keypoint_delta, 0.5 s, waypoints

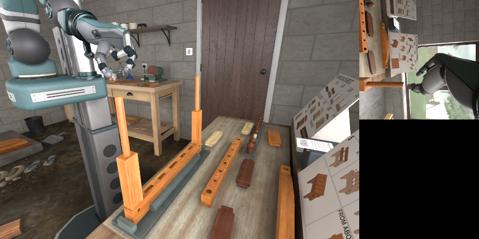R -128 25 374, 20 71 -67, 97 -24 4, 14, tips 15 26 124, 15 67 125, 6 44 75. Base. Camera 1199, -1 34 94, 100 2 0

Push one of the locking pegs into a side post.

R504502503504495498496497498t500500500i500499500m500500500 B427492625
